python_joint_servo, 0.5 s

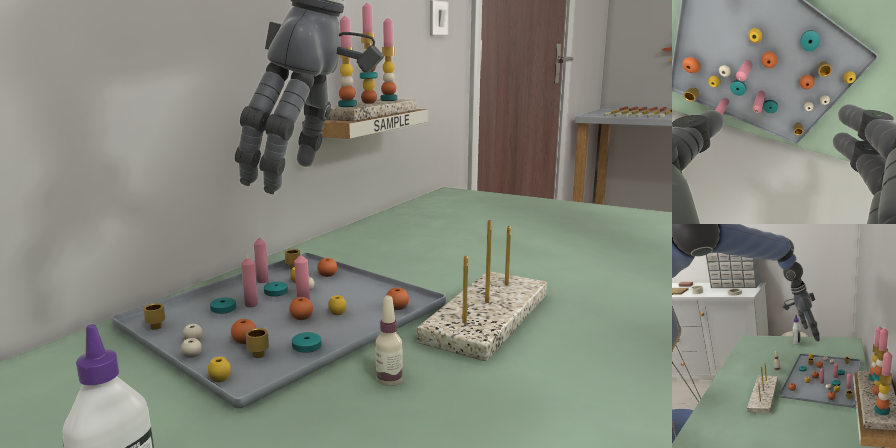R joints 127 38 -125 109 -64 9 64, 810 -228 225, 28 2 -96, -8 100 0, 110, tips 0 -71 177, 15 62 178, -15 62 178. Torso joints 473. Base. Camera 461 390 343, 40 -87 -27, -91 -41 -4
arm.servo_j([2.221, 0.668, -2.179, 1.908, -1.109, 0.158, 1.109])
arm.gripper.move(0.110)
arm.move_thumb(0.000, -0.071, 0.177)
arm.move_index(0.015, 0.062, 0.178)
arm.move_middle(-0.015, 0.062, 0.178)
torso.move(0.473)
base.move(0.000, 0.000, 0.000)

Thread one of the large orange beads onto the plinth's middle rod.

arm.servo_j([2.124, 0.705, -2.208, 1.699, -1.193, 0.325, 0.636])
arm.gripper.move(0.075)
arm.move_thumb(0.000, -0.054, 0.177)
arm.move_index(0.015, 0.040, 0.178)
arm.move_middle(-0.015, 0.040, 0.178)
torso.move(0.474)
